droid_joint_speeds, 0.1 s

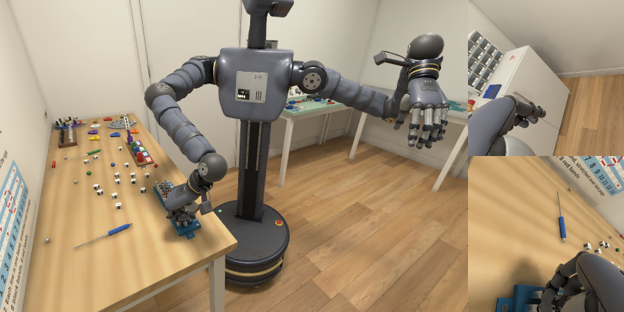R joints 83 5 -110 62 76 -100 126, 566 -99 40, -26 -1 -97, 30 -95 -7, 0, tips 18 40 107, 20 51 108, 7 44 67, -10 42 60, -21 41 54. L joints -7 70 48 121 79 -99 16, 390 459 320, 0 0 -100, -100 0 0, 96, tips 15 12 123, 21 -106 124, 4 -106 125, -13 -107 122, -28 -104 102. Torso joints 658. Base. Camera 1032 163 530, -86 -21 -47, -25 97 3

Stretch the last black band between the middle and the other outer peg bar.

[-0.11, -0.40, -0.08, -0.80, 0.07, -0.27, -0.62, 0.99, 0.000, 0.000, 0.000, 0.000, 0.000, 0.000, 0.000, 0.000, 0.000, 0.000, 0.000, 0.000, 0.000, 0.000, 0.000, 0.00, 0.01, 0.00, 0.01, 0.00, 0.00, 0.01, 0.00, 0.000, 0.000, 0.000, 0.000, 0.000, 0.000, 0.000, 0.000, 0.000, 0.000, 0.000, 0.000, 0.000, 0.000, 0.000, 0.000, 0.000, 0.000, 0.00]
